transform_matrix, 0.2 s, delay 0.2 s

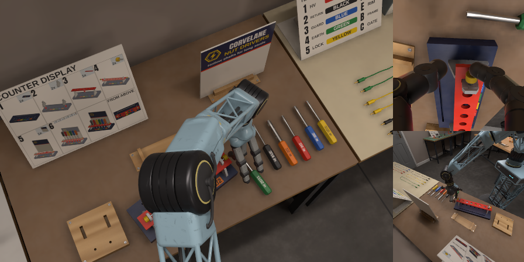R 745 166 905, -16 10 -98, -55 -84 0, 29, tips 0 -27 176, 30 123 158, 0 25 178, -30 124 158. Base. Camera 207 113 2275, 38 11 -92, 30 -95 1
matrix: 0.820 -0.550 -0.159 0.745 -0.540 -0.835 0.105 0.166 -0.190 0.000 -0.982 0.905; gripper: 0.029; thumb: 0.000 -0.027 0.176; index: 0.030 0.123 0.158; middle: 0.000 0.025 0.178; ring: -0.030 0.124 0.158
base: 0.000 0.000 0.000

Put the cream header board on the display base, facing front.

matrix: 0.821 -0.551 -0.151 0.735 -0.541 -0.835 0.102 0.177 -0.183 -0.002 -0.983 0.906; thumb: 0.000 -0.028 0.176; index: 0.030 0.124 0.157; middle: 0.000 0.024 0.178; ring: -0.030 0.124 0.157
